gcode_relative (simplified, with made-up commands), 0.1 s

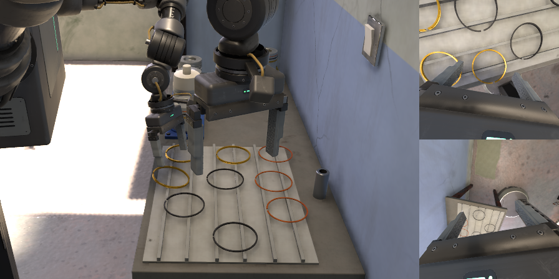R 418 -403 375, 0 0 -100, -97 -26 0, 110. L 384 122 80, 15 -22 -96, -61 -79 9, 110. Base. Camera 270 -943 700, 17 86 -47, 98 -19 2

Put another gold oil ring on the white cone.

T2 G91 G1 X0.1 Y-1.6 Z-7.5
